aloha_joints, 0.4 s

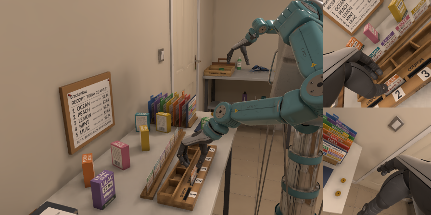R joints 69 69 -69 122 -126 71 -125, 458 -301 1176, 0 0 -100, 100 0 0, 96, tips 15 -12 123, 21 106 124, 4 106 125. L joints -50 44 15 121 11 -41 50, 247 447 942, 4 2 -100, -94 -34 -4, 22, tips 15 -28 124, 21 -65 126, 4 -65 125. Torso joints 495. Base. Camera -215 1124 1406, 63 -71 -30, -76 -65 -3
[-0.869, 0.770, 0.267, 2.105, 0.187, -0.712, 0.866, 0.23, 0.015, -0.028, 0.124, 0.021, -0.065, 0.126, 0.004, -0.065, 0.125, 1.205, 1.209, -1.206, 2.122, -2.203, 1.239, -2.186, 1.00, 0.015, -0.012, 0.123, 0.021, 0.106, 0.124, 0.004, 0.106, 0.125, 0.495, 0.000, 0.000, 0.000]

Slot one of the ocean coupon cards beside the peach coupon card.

[-0.711, 0.942, 0.279, 2.191, 0.357, -0.957, 0.906, 0.23, 0.015, -0.029, 0.124, 0.021, -0.065, 0.126, 0.004, -0.065, 0.125, 1.206, 1.208, -1.206, 2.121, -2.203, 1.239, -2.187, 1.00, 0.015, -0.012, 0.123, 0.021, 0.106, 0.124, 0.004, 0.106, 0.125, 0.495, 0.000, 0.000, 0.000]
